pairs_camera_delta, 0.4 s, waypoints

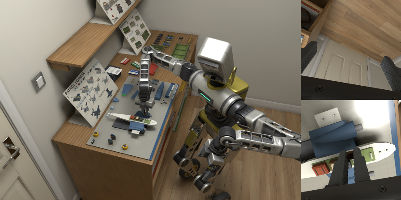R -31 79 1567, 3 73 68, 93 24 -29, 11. L 230 288 1096, -31 71 63, 3 67 -74, 110. Base. Camera 1228, -3 -74 -67

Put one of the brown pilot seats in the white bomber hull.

R: position x=+7 y=+22 z=-7 rotation rx=-0.5 ry=-2.8 rz=-3.3 grip=-11 | L: position x=+0 y=+0 z=+0 | base forward=+0 left=+0 turn_left=+0.0
